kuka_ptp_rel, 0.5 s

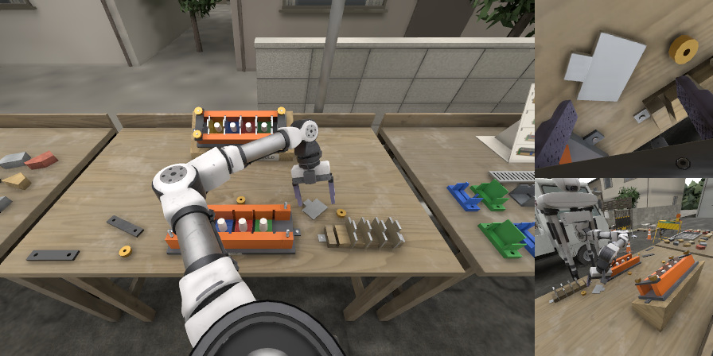R joints -36 87 89 95 64 93 -46, 673 -155 48, -43 -23 -87, -16 -93 33, 92. Torso joints 598. Base. Head 0 45. Camera 251 0 572, 71 0 -71, 0 -100 0

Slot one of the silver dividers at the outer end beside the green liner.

PTP_REL {A1 1.76, A2 -3.67, A3 -2.50, A4 -4.19, A5 -0.54, A6 5.61, A7 20.67}
